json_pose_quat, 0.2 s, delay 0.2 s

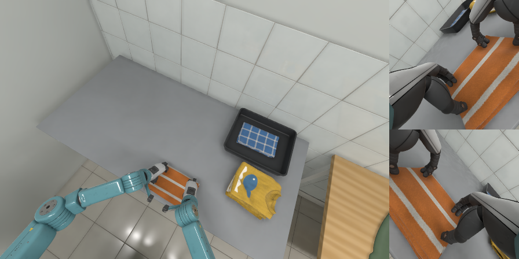R 697 -74 798, 1 0 -100, 98 20 1, 55, tips 15 11 125, 21 82 125, 4 82 125. L 700 89 798, 0 0 -100, -98 20 0, 55, tips 15 -12 124, 21 -82 126, 4 -82 125. Base. Camera 555 -103 1692, 45 16 -88, 45 -89 7
{"right": {"position": [0.697, -0.074, 0.798], "rotation": [0.005, 0.631, 0.776, 0.001], "gripper": 0.055, "thumb": [0.015, 0.011, 0.125], "index": [0.021, 0.082, 0.125], "middle": [0.004, 0.082, 0.125]}, "left": {"position": [0.700, 0.089, 0.798], "rotation": [0.000, 0.631, -0.776, 0.001], "gripper": 0.055, "thumb": [0.015, -0.012, 0.124], "index": [0.021, -0.082, 0.126], "middle": [0.004, -0.082, 0.125]}, "base": [0.000, 0.000, 0.000]}

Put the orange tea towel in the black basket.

{"right": {"position": [0.697, -0.074, 0.794], "rotation": [0.005, 0.631, 0.776, 0.000], "thumb": [0.015, 0.012, 0.125]}, "left": {"position": [0.700, 0.090, 0.794], "index": [0.021, -0.081, 0.126], "middle": [0.004, -0.081, 0.125]}}
